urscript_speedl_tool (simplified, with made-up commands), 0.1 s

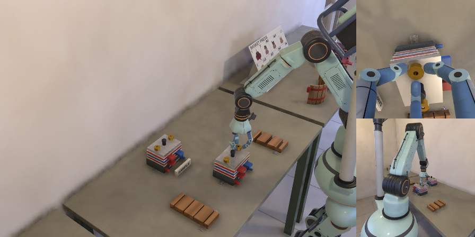R 248 1138 1419, -1 100 0, 22 0 -98, 31, tips 0 -24 147, 20 12 147, -20 12 147. Base. Camera 1269, -1 57 82, 100 2 0

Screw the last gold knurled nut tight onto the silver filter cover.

speedl(in_tool([0.001, -0.001, 0.006, -0.03, 0.00, -2.27]), a=5)
rq_move(200)
set_thumb([0.000, 0.000, 0.000])
set_index([0.000, 0.000, 0.000])
set_middle([0.000, 0.000, 0.000])
set_base([0.000, 0.000, 0.00])
